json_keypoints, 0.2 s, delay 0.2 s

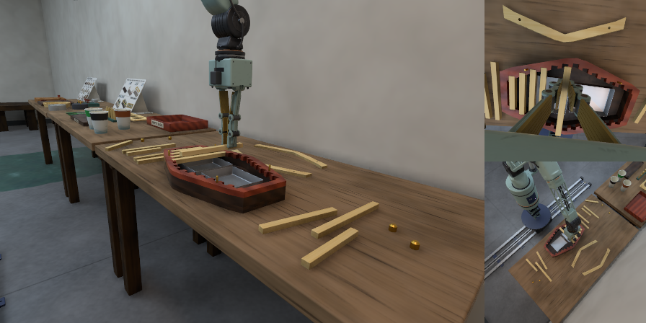R 825 -61 117, 0 -2 -100, -6 -100 2, 17. Camera 273 -741 307, 64 71 -29, 75 -66 4
{"arm": {"points": [824.5, -58.8, 237.2, 825.9, -42.5, 116.9, 823.8, -79.1, 117.5]}}

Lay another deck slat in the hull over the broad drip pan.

{"arm": {"points": [822.3, -22.7, 217.9, 822.6, -13.2, 97.9, 821.4, -33.2, 98.0]}}
